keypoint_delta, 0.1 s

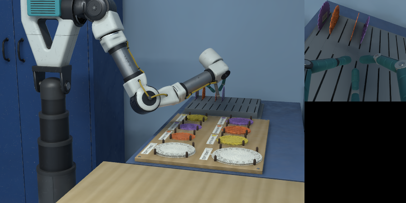R 307 414 2070, 22 62 75, 90 16 -40, 19, tips 0 -15 200, 14 8 200, -14 8 200. Base. Camera 1300, 0 22 98, 100 0 0

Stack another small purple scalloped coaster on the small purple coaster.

R529506562503502497499492507t500500500i500500500m500500500 B500500500
